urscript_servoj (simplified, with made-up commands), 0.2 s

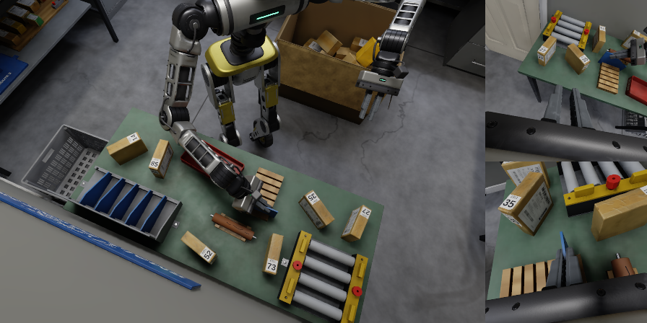R joints 29 30 -20 85 -122 62 -31, 583 -204 84, 55 49 -68, 67 -74 1, 3. L joints 91 64 -85 120 -102 50 22, 490 156 284, 56 -47 -68, -64 -77 0, 14. Torso joints 440. Base. Camera 732 -399 987, -34 20 -92, 43 90 4
right: servoj([0.4994, 0.5256, -0.3434, 1.4828, -2.1207, 1.0757, -0.5334])
right: rq_move(248)
left: servoj([1.5913, 1.1232, -1.4824, 2.1016, -1.7831, 0.8708, 0.3758])
left: rq_move(222)
set_torso([0.440])
set_base([0.000, 0.000, 0.0000])

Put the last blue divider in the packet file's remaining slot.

right: servoj([0.5281, 0.5442, -0.3408, 1.5279, -2.1182, 1.1240, -0.4850])
right: rq_move(255)
set_base([0.000, 0.000, -0.0001])
